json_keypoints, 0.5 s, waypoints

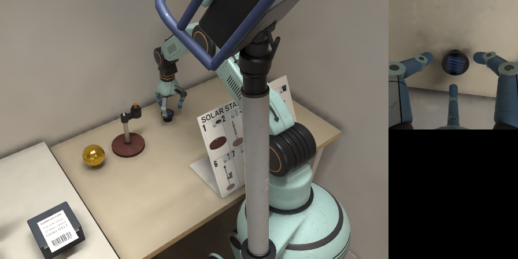R 559 -140 63, 0 -1 -100, 52 85 0, 76, tips 0 -46 146, 40 23 147, -40 23 146. Base. Camera -309 697 1020, 49 -56 -67, -75 -66 2
{"arm": {"points": [559.0, -139.8, 182.9, 534.1, -181.4, 63.1, 583.9, -99.5, 62.7], "thumb": [0.0, -45.9, 146.5], "index": [39.6, 23.1, 146.8], "middle": [-39.8, 23.4, 146.4]}, "base": [0.0, 0.0, 0.000]}

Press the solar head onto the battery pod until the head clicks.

{"arm": {"points": [561.2, -137.1, 161.5, 539.9, -171.9, 41.4, 582.5, -101.6, 41.6], "thumb": [0.0, -40.9, 146.0], "index": [34.6, 19.6, 146.3], "middle": [-34.3, 19.9, 145.9]}}
